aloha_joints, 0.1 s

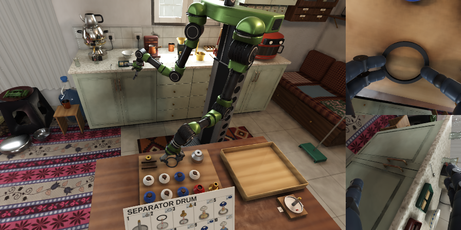R joints 49 11 107 0 -105 0, 445 -649 151, 50 -60 -62, 40 -47 79, 126, tips 0 -75 146, 12 74 147, -12 74 147. L joints 15 4 98 16 -65 154, 541 311 17, -1 0 -100, 99 -16 -1, 49, tips 0 33 131, 12 -33 133, -12 -33 133. Torso joints 597. Base. Camera 904 835 902, -42 -65 -64, -86 51 6
[0.256, 0.064, 1.706, 0.286, -1.140, 2.696, 0.39, 0.000, 0.033, 0.131, 0.012, -0.033, 0.133, -0.012, -0.033, 0.133, 0.864, 0.188, 1.860, -0.006, -1.840, 0.003, 1.00, 0.000, -0.075, 0.146, 0.012, 0.074, 0.147, -0.012, 0.074, 0.147, 0.597, 0.000, 0.000, 0.000]

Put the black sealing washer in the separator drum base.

[0.249, 0.066, 1.697, 0.274, -1.134, 2.699, 0.37, 0.000, 0.030, 0.130, 0.012, -0.031, 0.133, -0.012, -0.031, 0.132, 0.864, 0.188, 1.860, -0.007, -1.840, 0.003, 1.00, 0.000, -0.075, 0.146, 0.012, 0.074, 0.147, -0.012, 0.074, 0.147, 0.597, 0.000, 0.000, 0.000]
